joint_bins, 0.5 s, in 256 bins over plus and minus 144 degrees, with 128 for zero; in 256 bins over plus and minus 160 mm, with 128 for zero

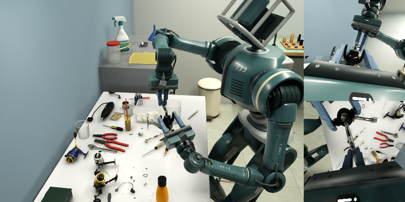R joints 106 16 -90 95 -76 97 -6, 422 -17 1030, 3 -7 -100, 100 -8 4, 11. L joints 5 18 -9 108 -53 56 -76, 426 71 1009, 22 -88 43, -97 -21 9, 56. Torso joints 354. Base. Camera 691 967 1609, -19 -85 -49, -97 23 -2

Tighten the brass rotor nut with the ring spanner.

124 121 131 110 122 126 65 0 128 128 128 128 128 128 128 108 127 128 128 128
